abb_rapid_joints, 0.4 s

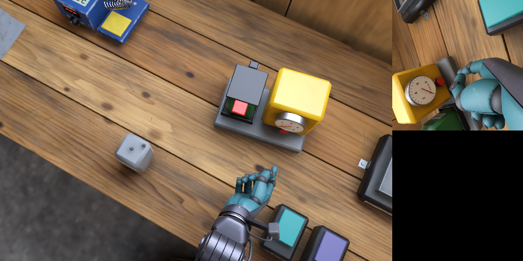R joints 87 128 9 -2 -71 148, 76 -596 135, 34 -94 -2, -44 -14 -89, 0, tips 33 78 95, 29 110 116, 5 29 74, -8 26 69, -19 29 64. Torso joints 312. Camera 116 -395 878, 15 -25 -96, -87 -48 -1
MoveAbsJ [86.9,127.7,9.3,-2.2,-70.9,148.4], vmax, fine, tool0;
g_MoveTo 0.0;
Set_thumb [33.1,77.8,94.6];
Set_index [28.6,110.2,115.9];
Set_middle [5.4,29.0,74.0];
Set_ring [-8.1,26.4,68.6];
Set_little [-19.2,29.0,64.1];
Set_torso [311.9];

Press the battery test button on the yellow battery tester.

MoveAbsJ [87.0,129.8,5.4,-2.0,-72.9,148.2], vmax, fine, tool0;
Set_thumb [32.9,77.8,94.9];
Set_index [28.9,109.7,115.8];
Set_middle [5.4,29.0,73.9];
Set_ring [-8.5,26.0,68.5];
Set_little [-18.6,29.1,64.8];
